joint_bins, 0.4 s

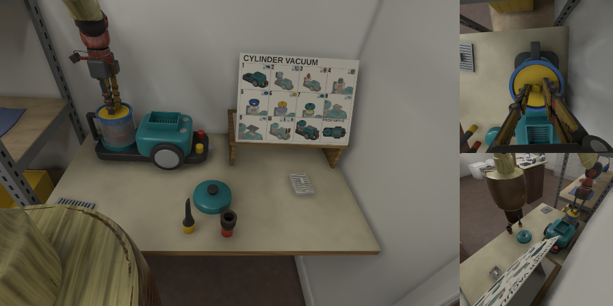R joints 0 42 28 65 0 45 99, 731 -2 202, -1 1 -100, 99 -16 -1, 28. Torso joints 371. Camera -117 -231 703, 73 -18 -65, -18 -98 8

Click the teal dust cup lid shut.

129 118 126 133 128 135 128 60 128
